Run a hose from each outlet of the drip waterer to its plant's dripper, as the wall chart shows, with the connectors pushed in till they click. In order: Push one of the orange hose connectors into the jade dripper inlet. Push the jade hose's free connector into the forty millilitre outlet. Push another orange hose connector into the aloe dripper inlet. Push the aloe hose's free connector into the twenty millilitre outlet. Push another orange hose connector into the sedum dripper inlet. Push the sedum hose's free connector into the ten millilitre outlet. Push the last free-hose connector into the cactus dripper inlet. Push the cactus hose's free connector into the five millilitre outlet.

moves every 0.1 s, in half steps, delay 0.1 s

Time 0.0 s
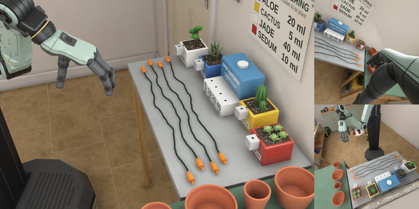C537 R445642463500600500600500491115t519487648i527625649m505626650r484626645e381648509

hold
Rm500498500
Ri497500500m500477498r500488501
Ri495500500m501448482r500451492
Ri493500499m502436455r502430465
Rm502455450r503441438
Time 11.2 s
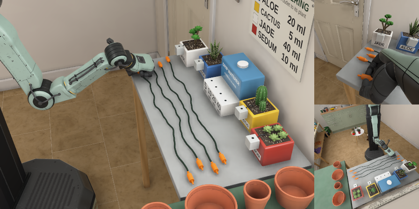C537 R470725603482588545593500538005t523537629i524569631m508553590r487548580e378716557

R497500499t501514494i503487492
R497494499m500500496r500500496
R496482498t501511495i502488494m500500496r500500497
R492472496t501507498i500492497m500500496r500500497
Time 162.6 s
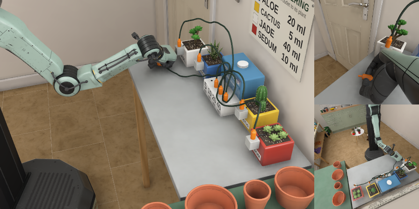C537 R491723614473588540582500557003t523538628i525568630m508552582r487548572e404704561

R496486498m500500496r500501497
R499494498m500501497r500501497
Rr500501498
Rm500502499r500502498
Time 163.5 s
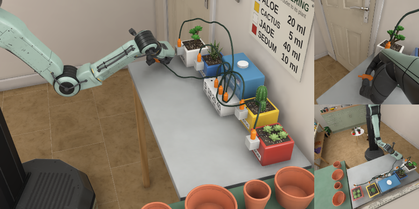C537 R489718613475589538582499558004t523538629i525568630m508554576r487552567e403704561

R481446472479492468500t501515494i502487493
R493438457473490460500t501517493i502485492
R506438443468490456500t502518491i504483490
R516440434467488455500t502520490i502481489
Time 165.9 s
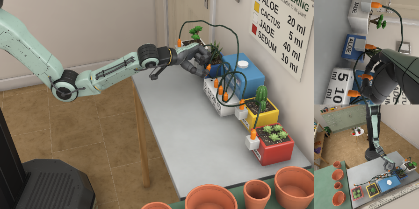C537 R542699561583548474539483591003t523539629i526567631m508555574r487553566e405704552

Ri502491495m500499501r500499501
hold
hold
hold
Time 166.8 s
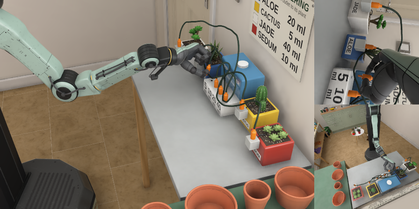C537 R542699562583548474539483591003t523538629i526567631m508554575r487552567e405704552

hold
hold
hold
hold
hold
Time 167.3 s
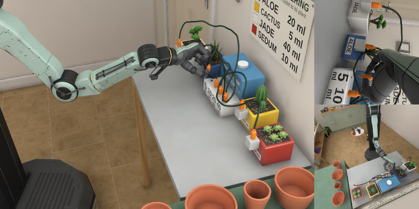C537 R542699562583548474539483591003t523538629i526567631m508554575r487552567e405704552

hold
hold
hold
R500494500501500497500
R499486498500500493500
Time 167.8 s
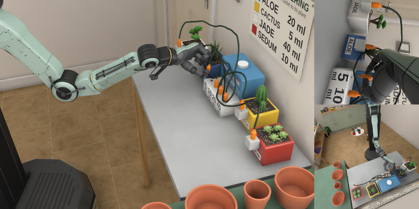C537 R542699562583548474539483591003t523538629i526567631m508554575r487552567e405704552

R499476498498502489500
R499468498498502487500
R500468500499500488500
R504472499499500488500
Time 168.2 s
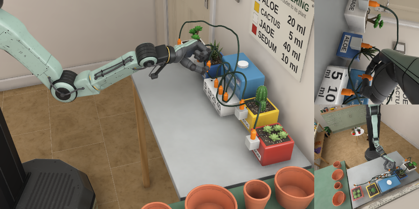C537 R542693561587541473538480591003t523538629i526567631m508554575r487552567e403705552

R513478498499502491500
R519488499
R517494501
R512496499
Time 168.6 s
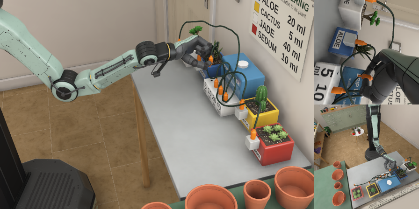C537 R544689561589537472537479590003t523538629i526567631m508554575r487552567e405704552

hold
R502500499
hold
hold
hold
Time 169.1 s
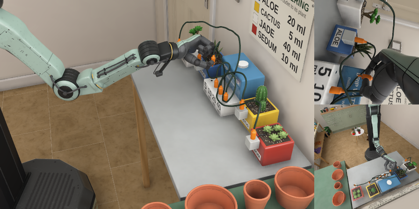C537 R546689561589537472537479590003t523538629i526567631m508554575r487552567e406703552

hold
R501498502
R501506502499498496500
R503518498499494491500
R504528495498492489500t502513494i501489495
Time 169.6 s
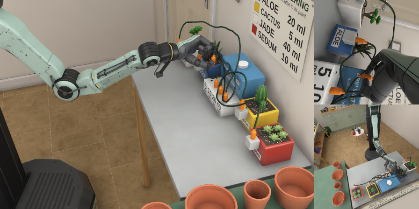C537 R546689561590535473536479591003t523538629i526567631m508554575r487552567e406703552

R505534497497490488500t502511495i501490496
R506536498
R505532497
R502526499
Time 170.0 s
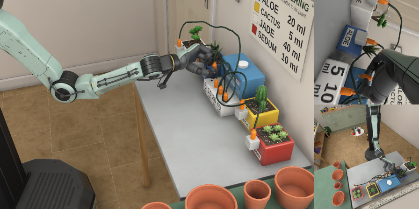C537 R548696561593528477529478593003t524538629i525567631m508554575r487552567e404704551

R500524500501498502500
R500520500
R500516500499500503500t500512495i502489494
R494514499501500504500
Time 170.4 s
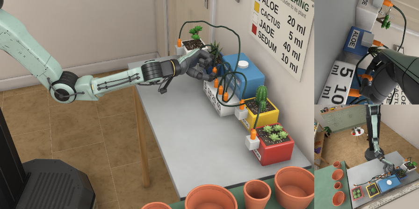C537 R548701560593529478529478593003t524538629i525567631m508554575r487552567e403704550

R487508499
R479506497501498502500
R476504497499498503500
R476500497499498503500
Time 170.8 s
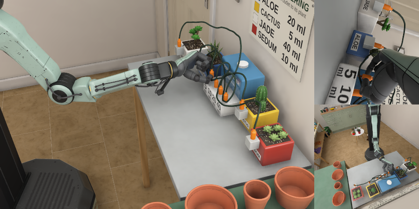C537 R544703560593531479528478593003t523538629i525567631m508554575r487552567e401706550

R474502498502496503500
R475504495t501514494i502487493
R475502495501498502500t500512495i501489494
R476504497
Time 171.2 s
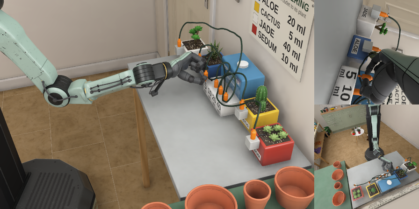C537 R539704559592533481527478594003t523539629i527567631m508554575r487552567e397708550

R478504496
R479504497t502512494
R484496498
R496490501
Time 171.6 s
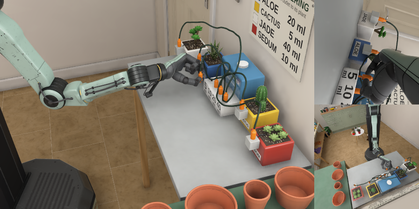C537 R534704559592533482527478594003t522538629i525567631m508554575r487552567e393710550

R505484504
R516484506
R526490509
R528496510
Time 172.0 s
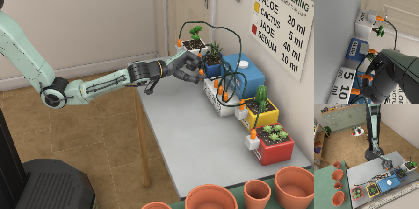C537 R536701560592533482527478594003t522538629i525567631m508554575r487552567e394710550

R522498507
R512498504
R506500501
R503500501
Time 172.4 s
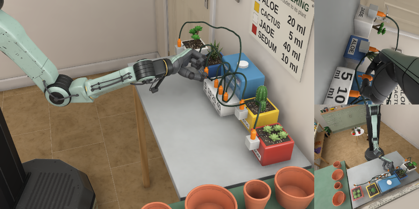C537 R540701561592533481527478594003t522538629i525567631m508554575r487552567e398708550

hold
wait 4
R494496499
R486490497
R473484496500498500500
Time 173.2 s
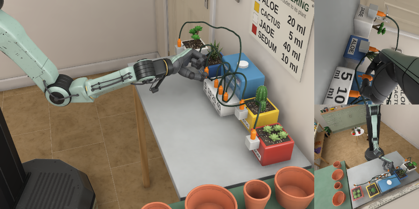C537 R539700561592533482527478594003t522538629i525567631m508554575r487552567e398708550

R463478496500496500500
R458474502500494500500t501514494i502488494
R453470512500492500500t501516493i503486493
R448468530498490501500t501518491i503484491
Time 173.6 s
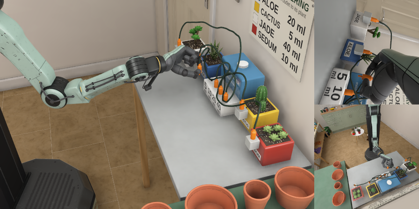C537 R532696561593533484524478595003t522538629i524567631m508554575r487552567e394710550

R446468546500486500500t502520490i503482489
R447470557500484500500t504522488i502481487
R448470563500484500500t504524487i502479486
R453474567500484500500
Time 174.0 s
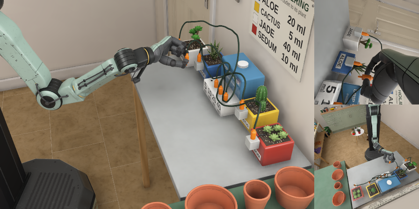C537 R520689570594533493515478597002t521539629i526566631m508554575r487552567e388712551

R460480570500486500500t504524487
R467488570500488500500
R473494571501490502500t504522488i503481488
R477496573500490500500t504520490i503483490
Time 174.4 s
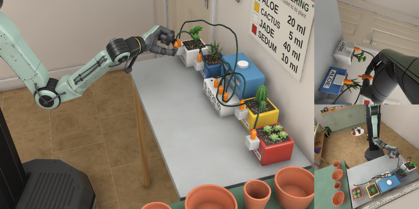C537 R511685586594533502505479598002t521539629i525566631m508554575r487552567e385714555

R478496572500490500500t504516492i502486492m500501499r500501499
R481498565500492500500t503512495i502490495
R482500555502494499500
R487500538502494499500m500500501r500499500
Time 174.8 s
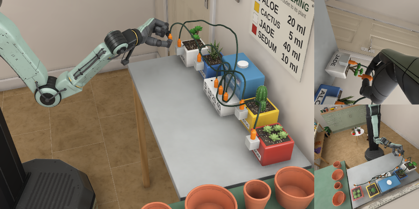C537 R507684601594534508499479598003t523539629i525567631m508555574r487553566e384714559

R493498522
R498498511
R499500506
hold
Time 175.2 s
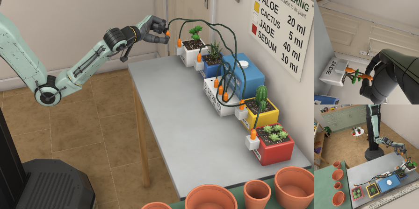C537 R505684608594533510497478598003t523539629i526567632m508555575r487552566e383714560

R499500503
hold
hold
hold
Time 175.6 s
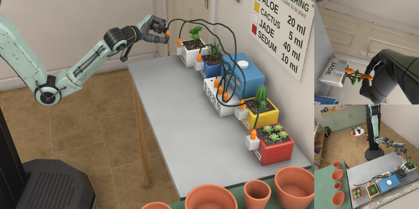C537 R505684608594533510497478598003t523539629i526567632m508555575r487552566e383714560

hold
hold
hold
hold
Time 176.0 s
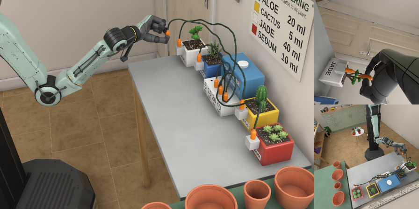C537 R505684608594533511497478598003t523539629i526567632m508555575r487552566e383714560

hold
hold
hold
hold
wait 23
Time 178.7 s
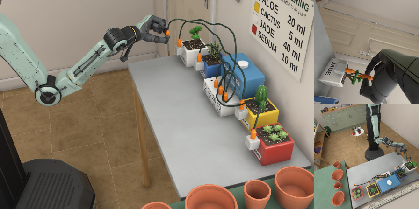C537 R505684608594533511497478598003t523539629i526567632m508555575r487552566e383714560

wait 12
Rt503512494i501489493r500500501
hold
hold
hold
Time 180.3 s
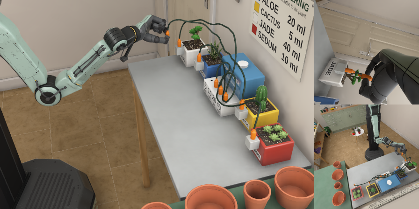C537 R505684608594533511497478598003t524538629i526567631m508555575r487552567e383714560

hold
hold
hold
hold
hold
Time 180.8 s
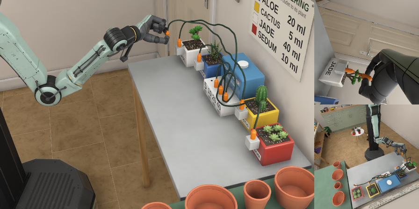C537 R505684608594533511497478598003t525538629i525567631m508555575r487552567e383714560

R503498493493500497500
R507498486484500491500
R515496476473500484500
R522496464465500480500t500512495i501489494
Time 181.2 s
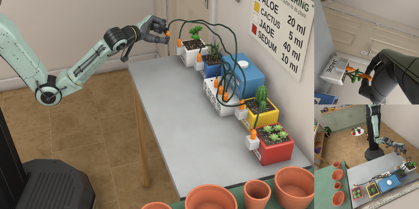C537 R505684607595531509496484599003t525538629i525567631m508555575r487552567e384714560

R527498453467502479500
R533498445472504483500
R537500437482506488500
R540504430493508493500
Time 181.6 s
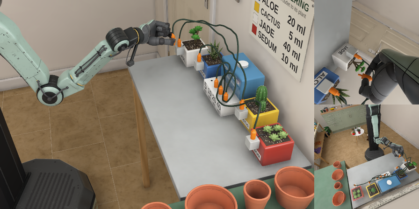C537 R511683596598518502497509600003t524538629i524567631m508555575r487552567e387713559

R542506426501510497500
R543506428504512499500
R543512435509512499500
R542518441513512501500t500513494i502488493
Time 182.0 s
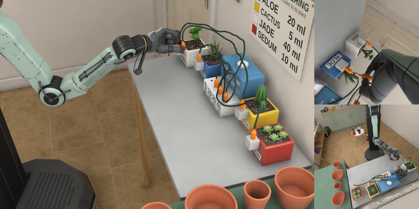C537 R521684580599514495504511599003t524538629i524567631m508555575r487552567e390712555

R544522447516514502500
R545526453518514502500t500515493i503486492
R544526461519510504500t501517492i504484490
R543522467518504502500t501519491i504482489
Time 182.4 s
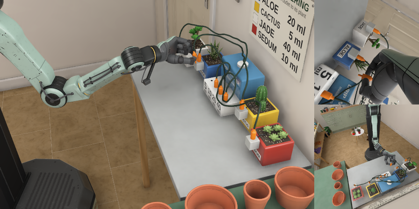C537 R531689568598517487513499599003t524539629i524567631m508555575r487552567e394710551

R539520476514496503500t502521489i504481487
R537516483509490503500t502523488i505479486
R534512489508486502500t502521489i504481487
R531508492507486503500t501517492i503484490r500500499
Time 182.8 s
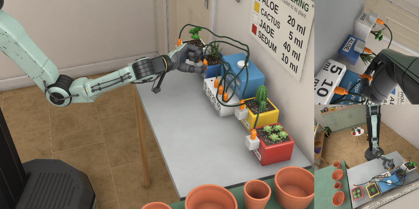C537 R540693562597520491512488599003t523539629i525567631m508555575r487552567e401706548

R521504496504490502500t501513494i502488493m500500499r500501498
R512502497503494501500t501511495i502489494r500501499
R506502498501496502500
Rm500500501r500500501
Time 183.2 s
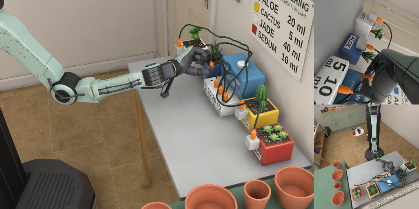C537 R545695561598521500504484599003t523539629i525567631m508555575r486552566e407702545

hold
R500502500r500499501
hold
R500500500
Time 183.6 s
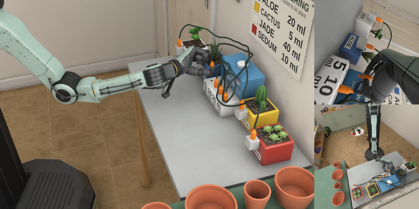C537 R545695561598522501503484599003t522538629i526567631m508555575r487552567e407701545

hold
hold
R500504500502508503500
R498510501506518508500
R498514504506528513500t502513494i501488493
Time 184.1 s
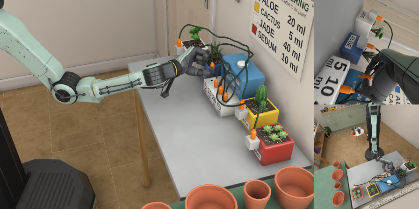C537 R545696561597525495510483598003t522539629i526567631m508555576r487552567e406703546

R498516504507534514500
R498514504507530514500
R497508502505522511500t502515493i502486492
R498506501503516505500t502517492i503484491m500499500
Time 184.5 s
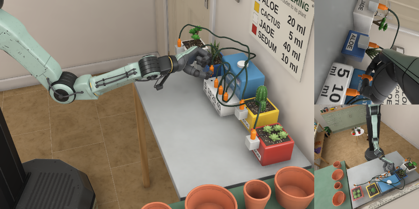C537 R545699561591535478531480593003t523539629i525567631m508555576r487552567e403705550

R500504500502510503500i500485491
Rt503512495i498490494m500500499r500501499
hold
Ri498489494
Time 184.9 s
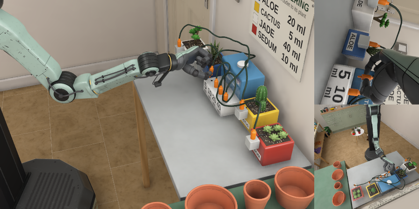C537 R545700560589537472537480591003t522539629i528566631m508554575r486552566e402705552

Rm500500501r500499501
hold
hold
hold
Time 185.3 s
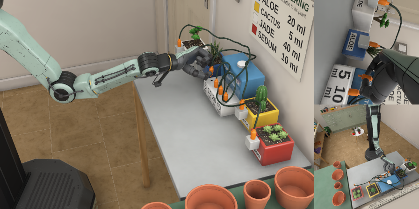C537 R545700561589537473537480591003t523538630i525566631m508554576r487552567e402705552

R502504499501500497500
R506508498500500493500
R506512498
R503510498
